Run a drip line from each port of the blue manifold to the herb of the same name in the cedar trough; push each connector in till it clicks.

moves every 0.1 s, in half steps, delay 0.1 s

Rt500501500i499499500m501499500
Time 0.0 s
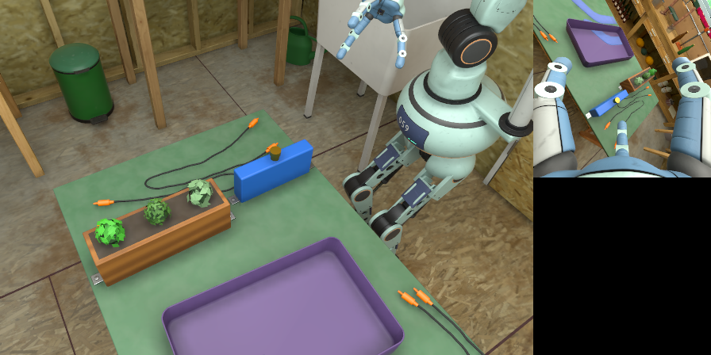C550 R557630450459548423409482537142t500418647i571541647m429541647e663568509

Rt500503500i494497501m506497501
Rt500522506i478487506m522487506
Rt500533507i478487505m522487505
Rt500533505i478487503m522487503
Rt500537499i478487501m522487501
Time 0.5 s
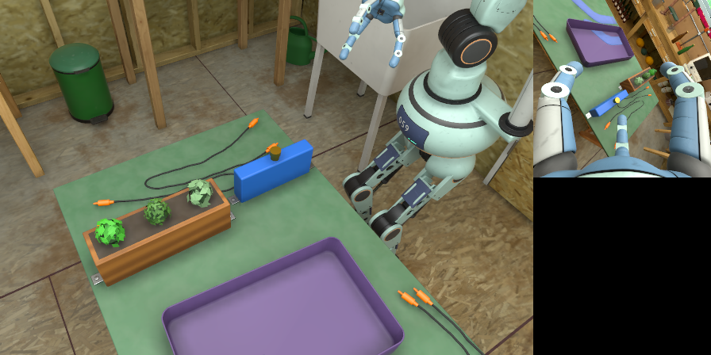C550 R557630450459548423409482537109t500438652i554531651m446531651e663568509

Rt500539491i478487498m522487498
Rt500539486i479488497m521488497
Rt500535480i485491496m515491496
Rt500531475i490494496m510494496
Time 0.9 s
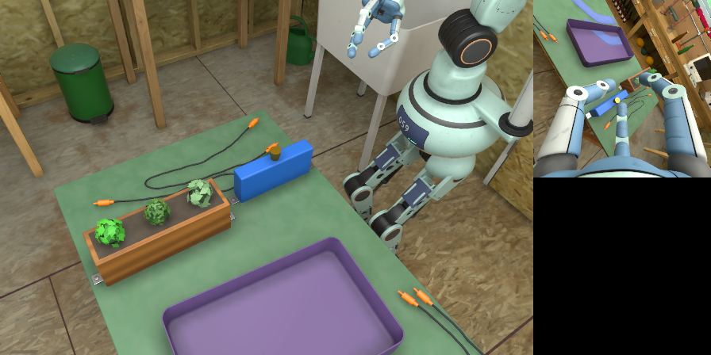C550 R557630450459548423409482537037t500486646i528516651m472516651e663568509

Rt500525474
Rt500520477
Rt500513483
Rt500506487
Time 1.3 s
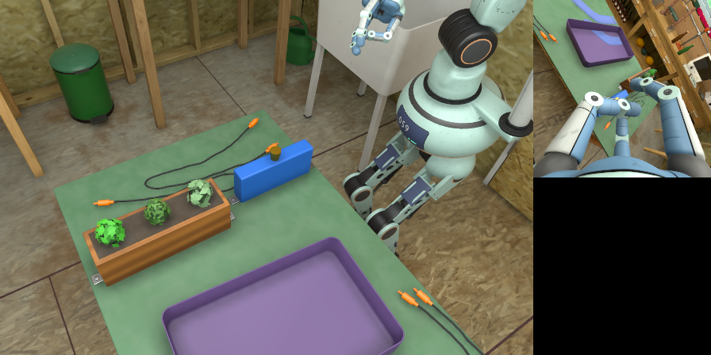C550 R557630450459548423409482537028t500522615i519510647m481510647e663568509

B504502500
Rt500500495 B515507500
Rt500499496 B530513501
B542519501
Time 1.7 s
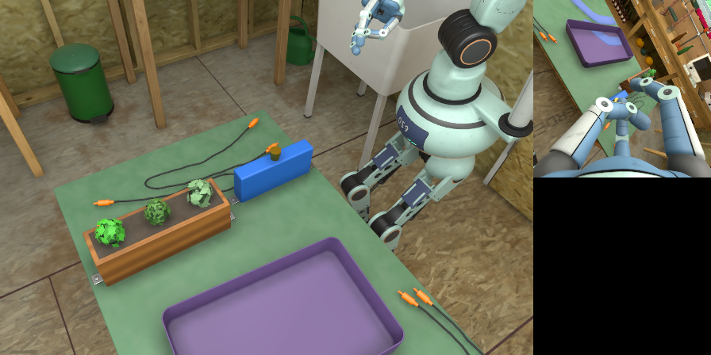C550 R556630449458548423409482537032t500528602i519510647m481510647e661568507

B549523501
B550523501
B547521501
B538517501
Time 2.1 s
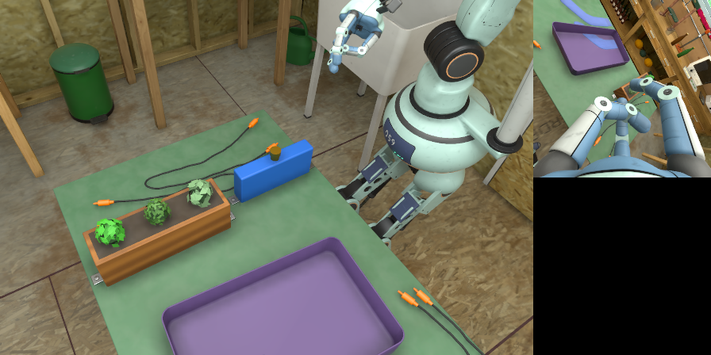C550 R541630431459548423409482537031t500527600i519510647m481510647e647568490

Rt500500501 B524511501
Rt500501501 B510505500
Rt500501502
hold
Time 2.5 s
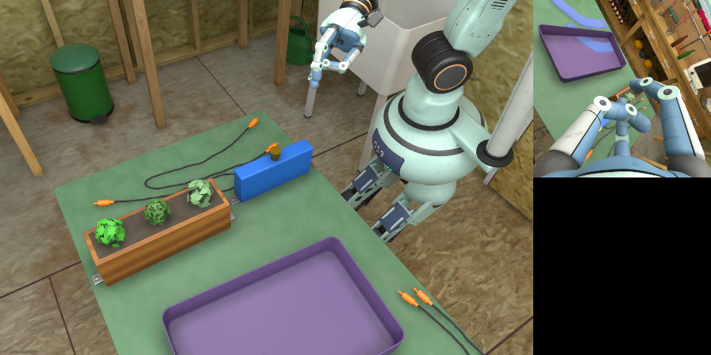C550 R532631421459548423409482537031t500527600i519510647m481510647e638568481

Rt500500502
Rt500500501
hold
hold
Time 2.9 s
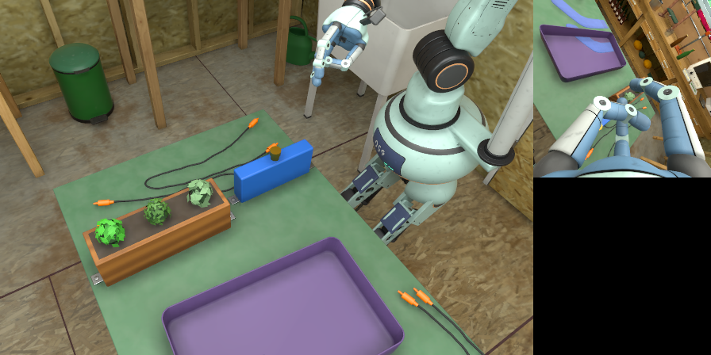C550 R533630422459548423409482537032t500528602i519510647m481510647e638568481

hold
hold
hold
R507506493504492499500
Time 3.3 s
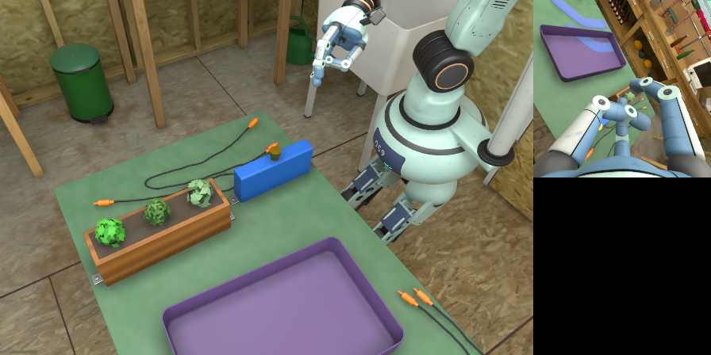C550 R533630422459548423409482537032t500528602i519510647m481510647e638568481

R514514482510484500500
R525528467518470502500
R536538457526458501500
R541542451528452502500
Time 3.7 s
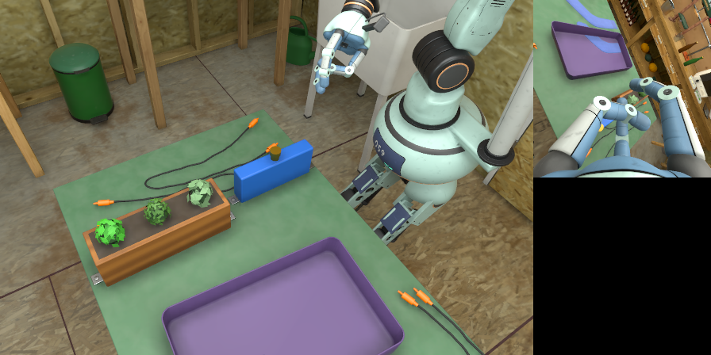C550 R535633419465552422406480528032t500528603i519510647m481510647e635567482

R543544447527450500500
R546546445528448502500
R545546446528448502500
R545548446528448502500
